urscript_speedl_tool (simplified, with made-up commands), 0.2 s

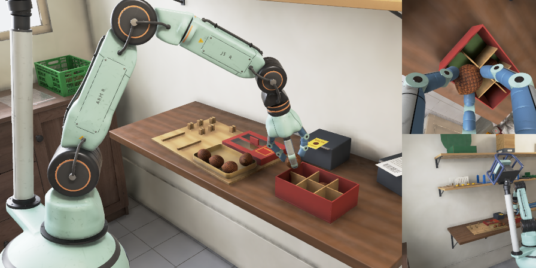R 219 555 1056, 27 96 8, 81 -17 -56, 37, tips 0 -25 147, 23 13 147, -23 14 146. Base. Camera 675, -2 41 91, 100 5 0

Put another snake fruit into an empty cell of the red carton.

speedl(in_tool([-0.057, 0.156, 0.015, 0.46, -0.54, 0.04]), a=5)
rq_move(216)
set_thumb([0.000, 0.000, 0.000])
set_index([0.000, 0.000, 0.000])
set_middle([0.000, 0.000, 0.000])
set_base([0.000, 0.000, 0.00])
